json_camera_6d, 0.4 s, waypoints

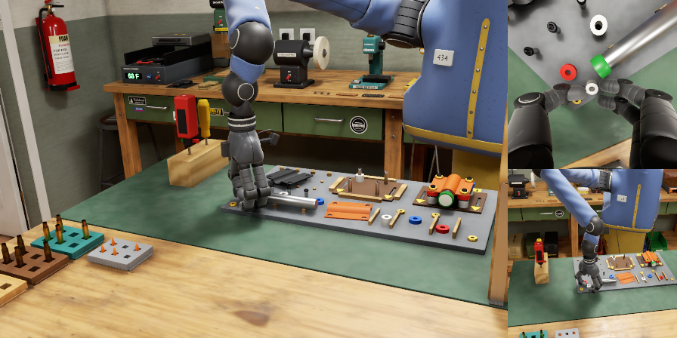R -15 79 1246, 5 94 34, 38 30 -88, 18, tips 0 -21 159, 15 20 160, -15 20 160. Camera 515, -6 -94 -34
{"arm": {"position": [-0.015, 0.079, 1.246], "rotation": [0.924, -0.175, 0.340, 0.379, 0.297, -0.877], "gripper": 0.018, "thumb": [0.000, -0.021, 0.159], "index": [0.015, 0.020, 0.160], "middle": [-0.015, 0.020, 0.160]}}

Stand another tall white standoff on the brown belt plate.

{"arm": {"position": [-0.015, 0.079, 1.246], "rotation": [0.924, -0.175, 0.340, 0.379, 0.297, -0.877], "gripper": 0.008, "thumb": [0.000, -0.018, 0.159], "index": [0.015, 0.013, 0.160], "middle": [-0.015, 0.012, 0.160]}}
